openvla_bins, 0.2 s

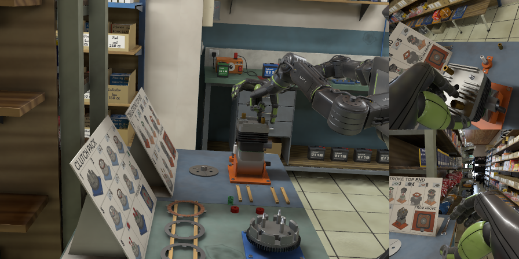R 196 -125 1945, -51 74 -43, -83 -56 2, 47, tips 15 16 124, 21 78 126, 4 78 126, -13 78 122, -28 80 109. L 234 -40 1617, -3 96 27, 75 20 -63, 25, tips 17 -13 126, 16 -64 128, 6 -43 74, -9 -40 66, -21 -39 60. Base. Camera 611, 5 -96 -27

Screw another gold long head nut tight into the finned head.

128 128 129 128 128 128 124 128 128 128 128 128 128 128 128 128 128 128 128 128 128 128 128 128 128 130 59 109 40 127 119 127 127 128 127 128 128 128 128 128 128 128 128 128 128 128 128
